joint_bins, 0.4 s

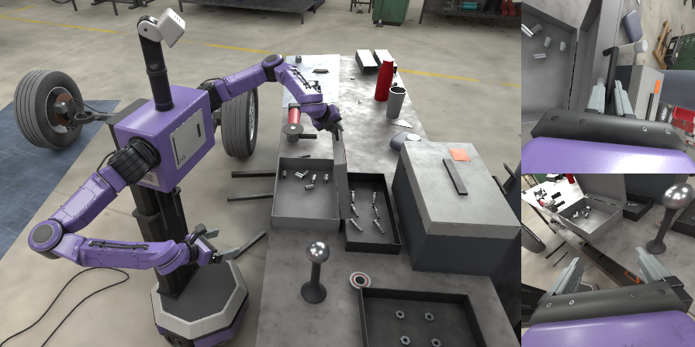R joints 128 116 40 128 -38 -60 128, 396 -259 1060, 36 82 -44, 92 -40 -1, 94. L joints 113 43 75 96 20 129 116, 590 301 1192, 35 58 -74, 79 25 56, 17. Torso joints 840. Camera 829 -882 1933, -34 70 -63, 91 41 -3

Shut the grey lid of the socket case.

128 128 128 128 128 128 128 255 134 139 116 194 115 158 164 33 128
